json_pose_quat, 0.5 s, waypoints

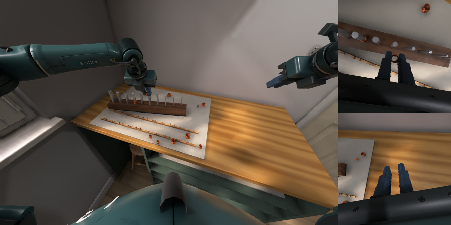R 473 -349 232, 64 0 -76, 0 -100 0, 15. L 561 116 136, 41 -5 -91, -10 -100 1, 14. Base. Head 1 42. Camera 113 2 418, 74 2 -67, 3 -100 0
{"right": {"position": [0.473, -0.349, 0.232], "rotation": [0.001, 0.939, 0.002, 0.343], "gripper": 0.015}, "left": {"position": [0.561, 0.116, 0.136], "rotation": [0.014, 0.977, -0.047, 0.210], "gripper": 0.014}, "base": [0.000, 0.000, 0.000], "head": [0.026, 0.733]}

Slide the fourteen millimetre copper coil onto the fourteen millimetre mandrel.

{"left": {"position": [0.588, 0.117, 0.135], "gripper": 0.000}}
